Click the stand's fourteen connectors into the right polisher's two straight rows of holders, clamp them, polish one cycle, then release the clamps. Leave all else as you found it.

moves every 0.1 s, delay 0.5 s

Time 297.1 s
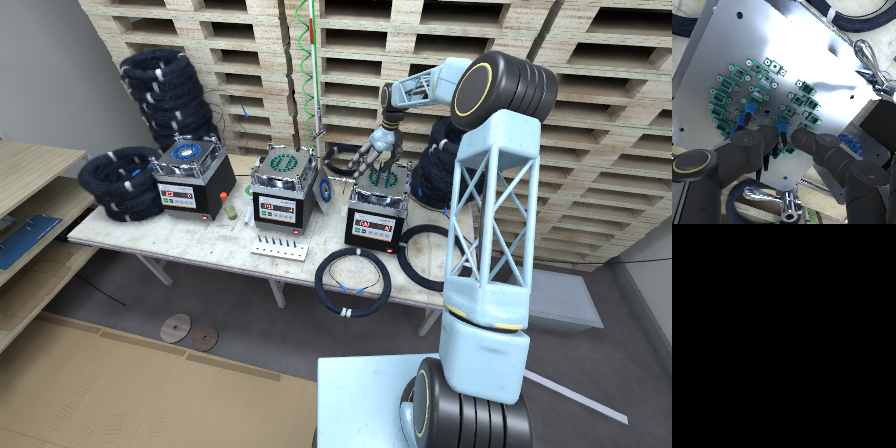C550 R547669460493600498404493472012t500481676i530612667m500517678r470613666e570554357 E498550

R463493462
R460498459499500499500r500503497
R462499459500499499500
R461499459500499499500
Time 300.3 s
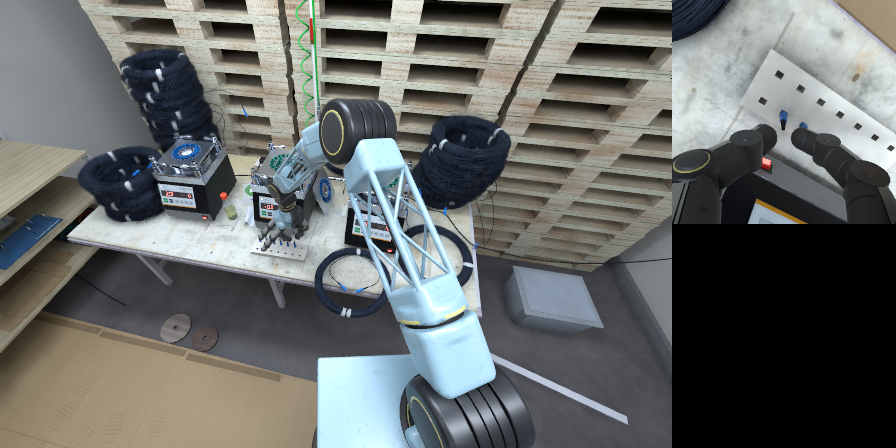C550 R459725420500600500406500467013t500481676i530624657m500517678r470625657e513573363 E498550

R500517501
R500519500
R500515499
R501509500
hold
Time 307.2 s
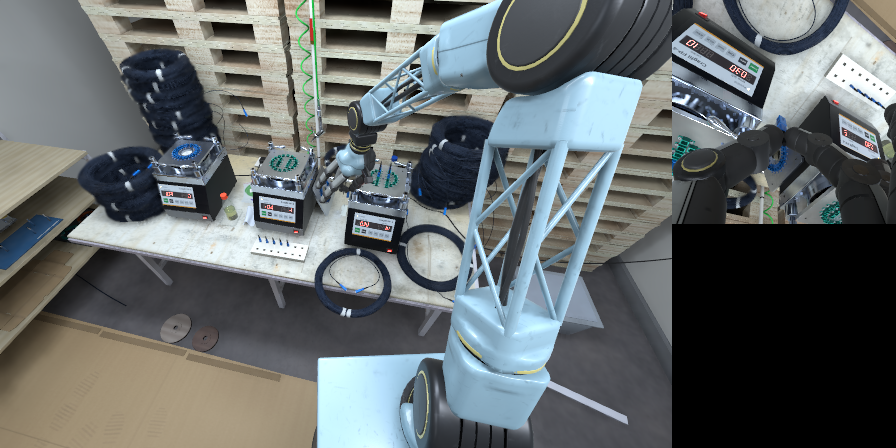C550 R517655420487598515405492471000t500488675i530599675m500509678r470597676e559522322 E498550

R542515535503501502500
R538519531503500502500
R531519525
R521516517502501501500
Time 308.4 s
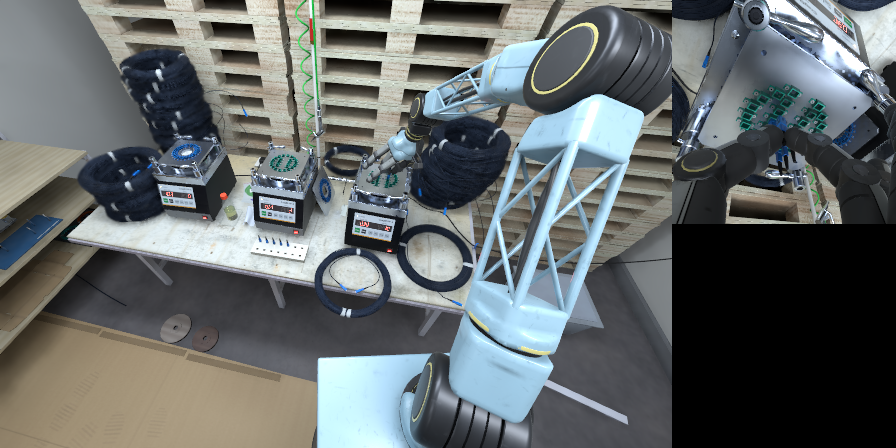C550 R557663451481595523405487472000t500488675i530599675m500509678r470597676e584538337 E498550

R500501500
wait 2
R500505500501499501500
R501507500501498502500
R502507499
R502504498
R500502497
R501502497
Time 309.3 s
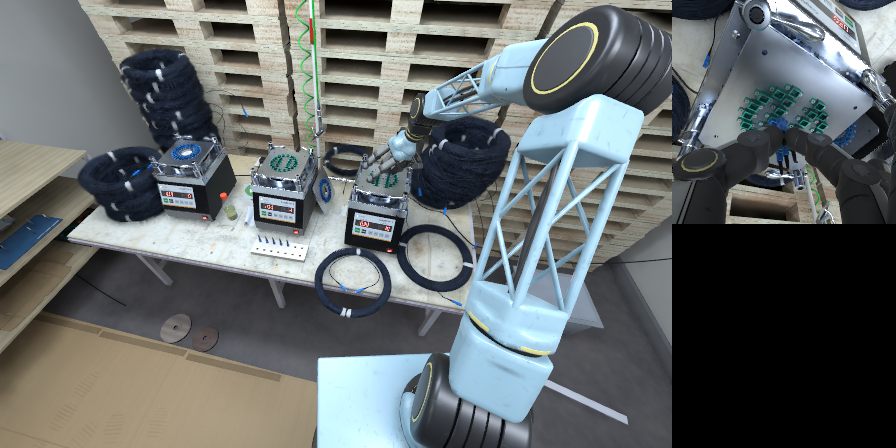C550 R557663451481595524405488472000t500488675i530599675m500509678r470597676e584537337 E498550

R502502498
R501502498499500500500
R499501501495500498500
R498501505491500495500
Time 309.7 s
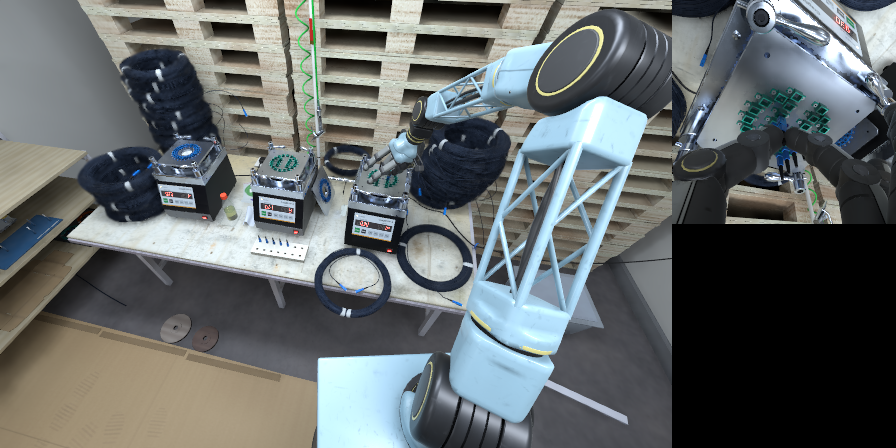C550 R557665451479595524405486471000t500488675i530599675m500509678r470597676e586538337 E498550

R495501508488500493500
R495502509487500493500
R495501509487500493500
R496502509488500493500
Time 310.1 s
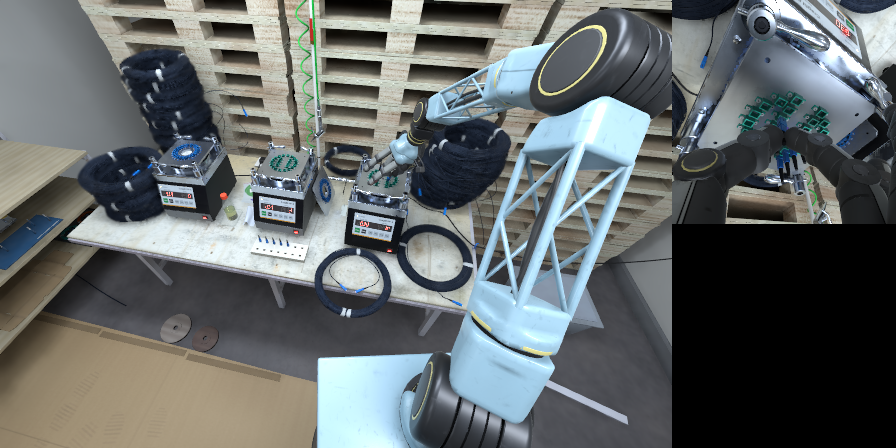C550 R557665450479595524405486471000t500488675i530599675m500509678r470597676e587538337 E498550

R496502506492500495500
hold
hold
hold
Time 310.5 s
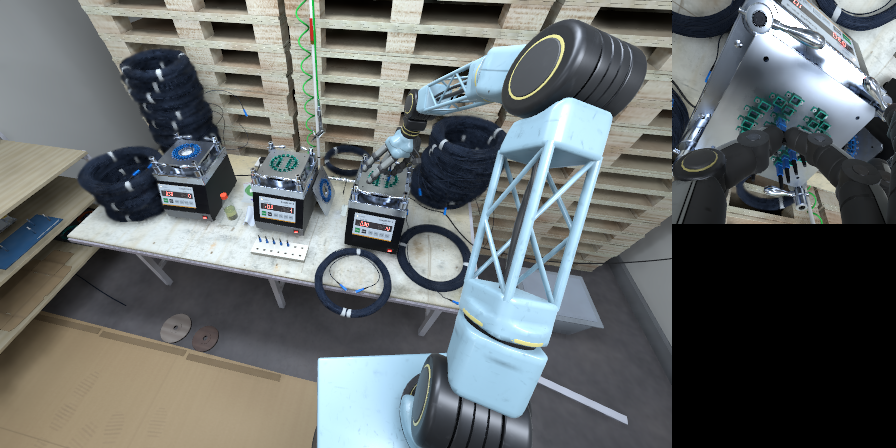C550 R556665452486598510405489472000t500488675i530599675m500509678r470597676e580543345 E498550

hold
hold
R501504500
R501508500
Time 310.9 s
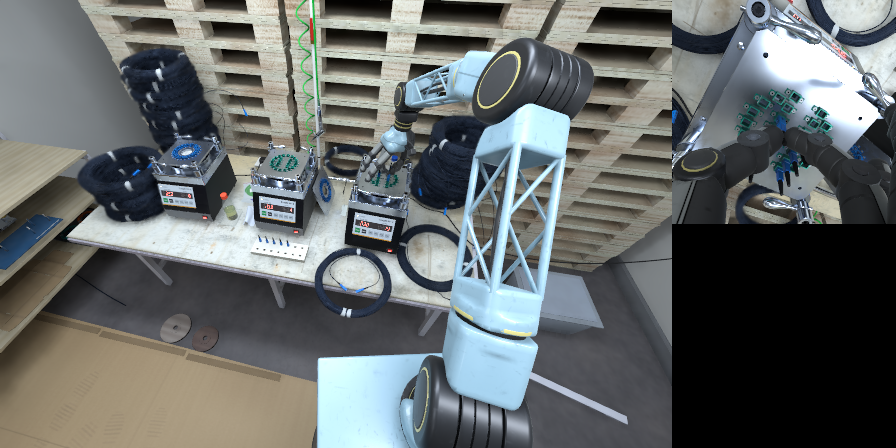C550 R555666454492600498404492473000t500488675i530599675m500509678r470597676e575549351 E498550

R500511500
R500511500
R500512499
R500514499
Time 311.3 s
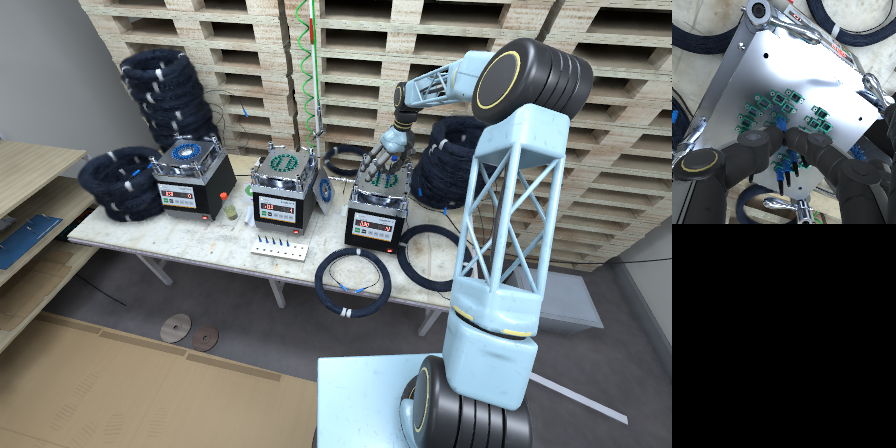C550 R555666454492600498404492473000t500488675i530599675m500509678r470597676e575549351 E498550

hold
hold
R500504500
R500502500
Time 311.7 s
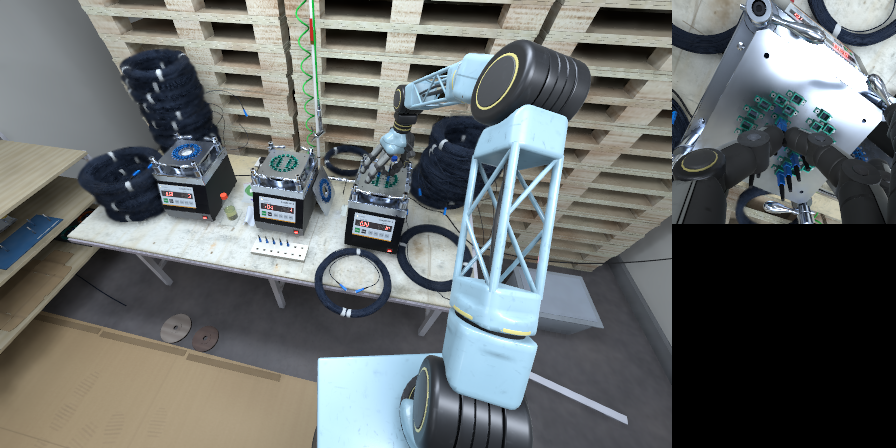C550 R555668454492600499404492473000t500488675i530599675m500510678r470597676e575550353 E498550

R500500500
R500498499
R500498499
hold
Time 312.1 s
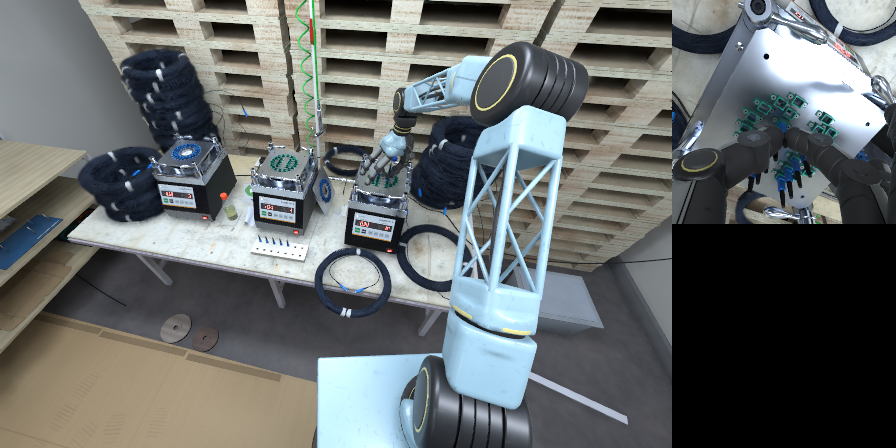C550 R555670454492600499404492473000t500488675i530599675m500510678r470597676e575550353 E498550

hold
R500499500t500505498m500492497
R500500500t500501500m500499500
Rt500499500m500501500
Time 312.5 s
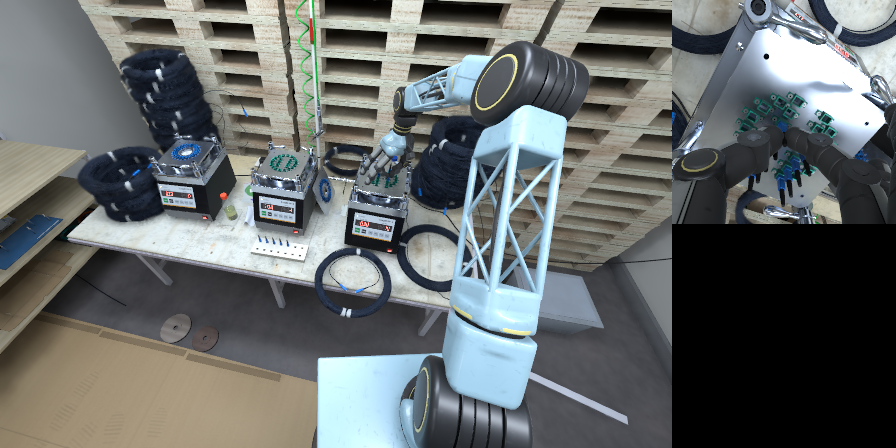C550 R555669454492600498404492473000t500488675i530599675m500510678r470597676e575550352 E498550

hold
Rt500499499m500500499
Rt500499499m500501499
Rt500495499i500502499m500505499r500502499
Rt500495500i500513492m500506500r500514492
Rt500496501i500515491m500504501r500520487
R500497500i500514490r500520487
R500490500i500511492r500514490
R497480497r500508493
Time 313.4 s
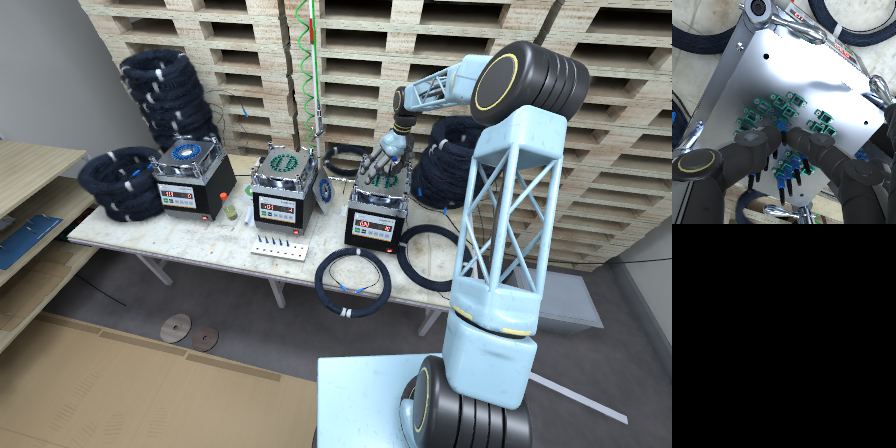C550 R555669454492600498404492473004t500485675i530599675m500512678r470597676e575550352 E498550

R492470493r500504496
R481471483i500505496r500504497
R467483472500500499500i500505496r500503497
R456495465500499499500i500505495r500504496
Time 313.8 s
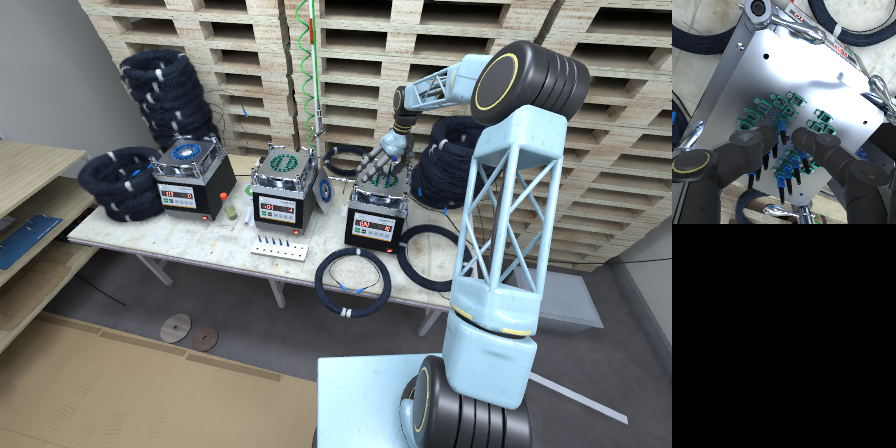C550 R555668454492600498404492473013t500481676i530614666m500517679r470618663e575550352 E498550

R453499462i500503497r500502498
R454499462499499499500i500504496
R455499462
R453501463500499499500
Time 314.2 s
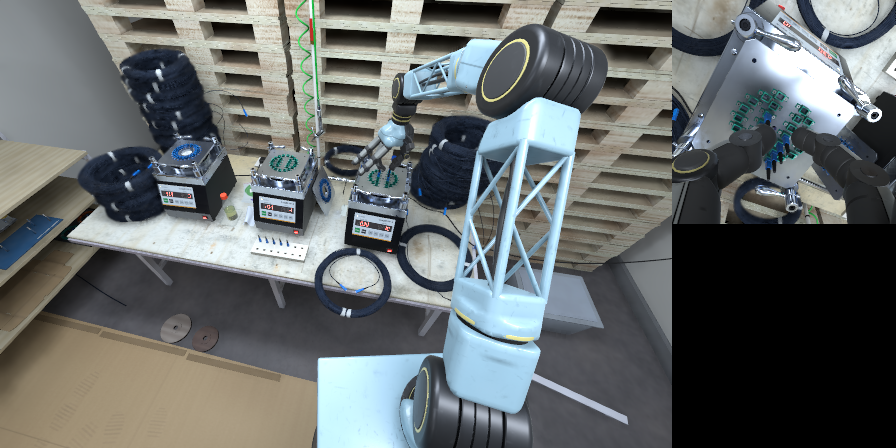C550 R550658450492600499404492473014t500480676i530621661m500517679r470622659e573544347 E498550

R453505465500499499500
R452511469
R451518474500499499500
R451526480500499499500
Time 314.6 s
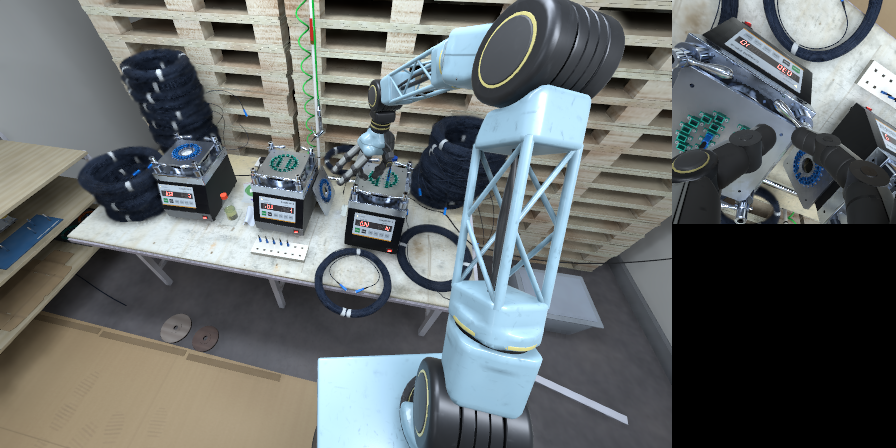C550 R532656435494600499404494472014t500480676i530621660m500517679r470624657e565534339 E498550

R452533485500499499500
R455539492500499499500
R459543498
R461545502500499499500
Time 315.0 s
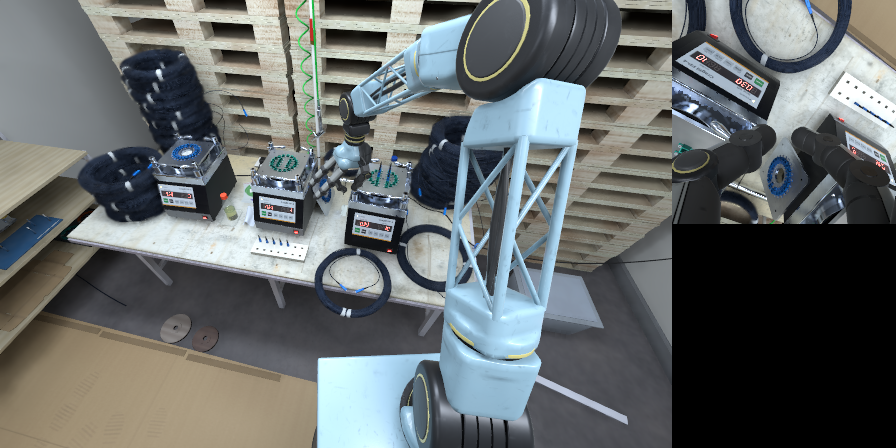C550 R512659421495600499404495471014t500480676i530622660m500517679r470624657e557529333 E498550

R462546504
R463547505501498499500
R463547505
R464547505
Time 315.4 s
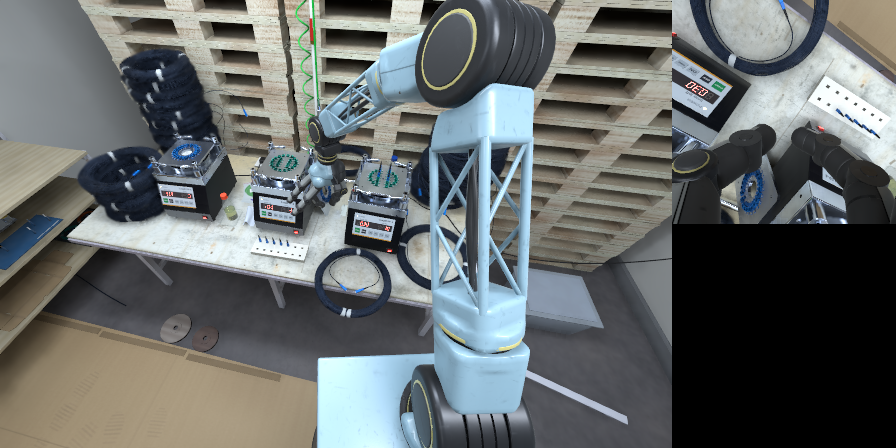C550 R493672416497600499405497470014t500480676i530622660m500517679r470624657e546533338 E498550

R464547506501499500500
R464547506e465534515
R463547505e464535513
R465544505502500500500e468534511
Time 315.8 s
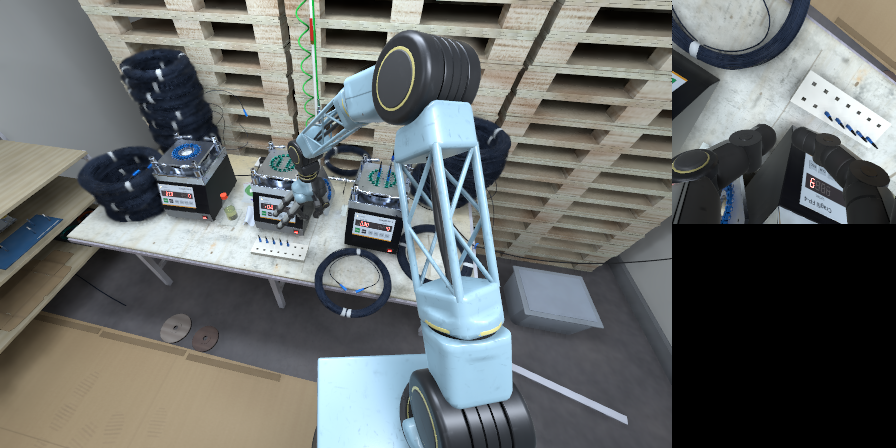C550 R478691418499600499405499469014t500480676i530622660m500517679r470624657e534545349 E498550

R470538505
R477529504501499500500
R485520502501499500500
R492511501
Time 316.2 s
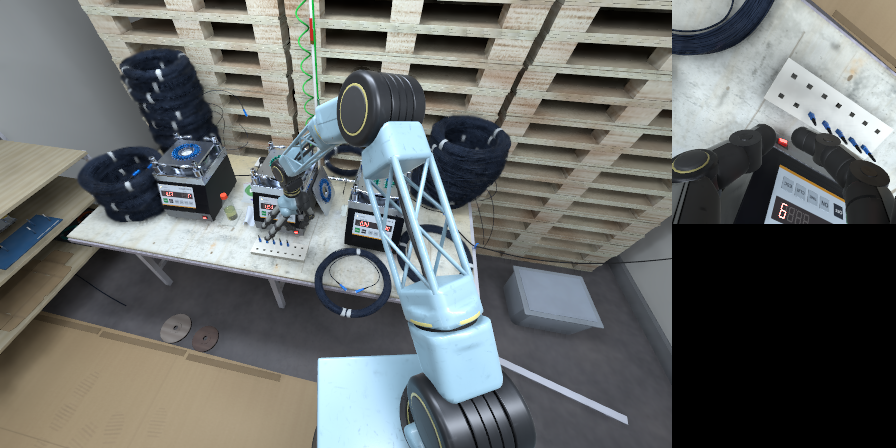C550 R463709420500600498405499468014t500480676i530622660m500517679r470624657e521559358 E498550

R497505501
hold
hold
hold
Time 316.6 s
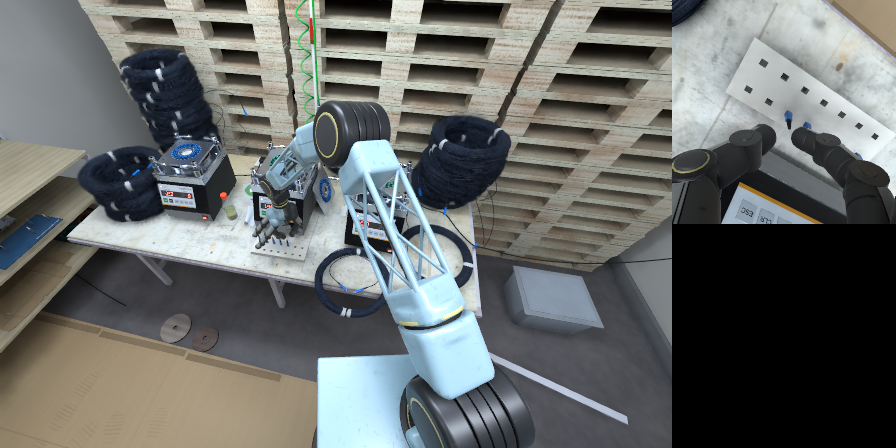C550 R453723421500600499405500467014t500480676i530622660m500517679r470624657e510573362 E498550

hold
R500506500
R500511500
R500517500
R501518500
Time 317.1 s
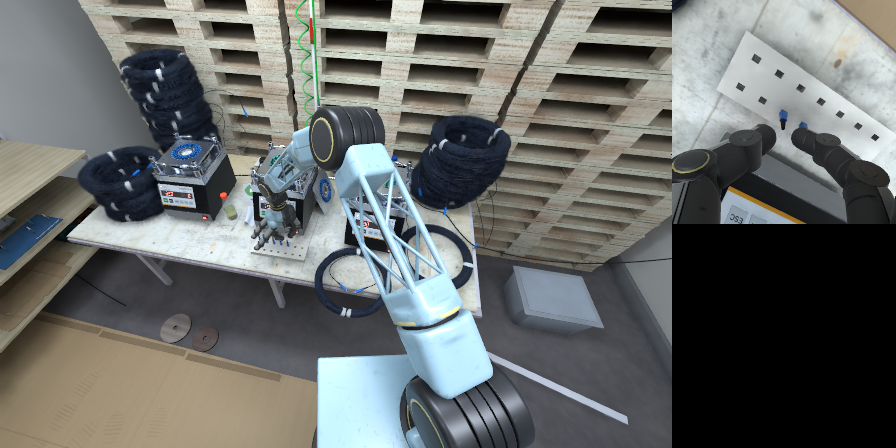C550 R451725422500600500406500467014t500480676i530622660m500517679r470624657e508576363 E498550

R501515500
R500509500
R500504500
hold
hold
